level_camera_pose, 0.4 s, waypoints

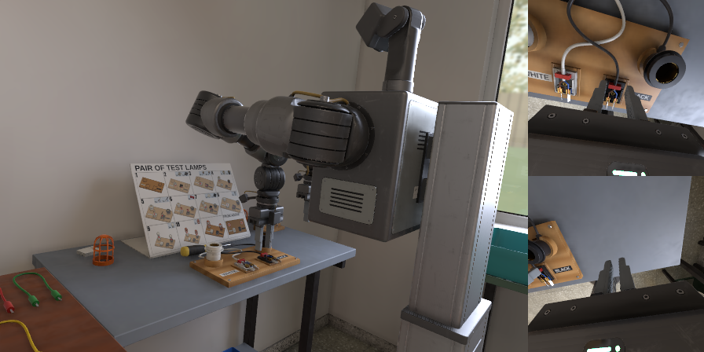R 184 287 1234, 0 100 0, 68 0 73, 12. L 29 345 1062, 0 100 0, 68 0 73, 33. Base. Camera 403, 1 12 99, 100 -9 0
R546572559500600500568500573012 L507586516500600500568500573033 B500500500

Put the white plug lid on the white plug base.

R546572558 L507575515500600500568500573033
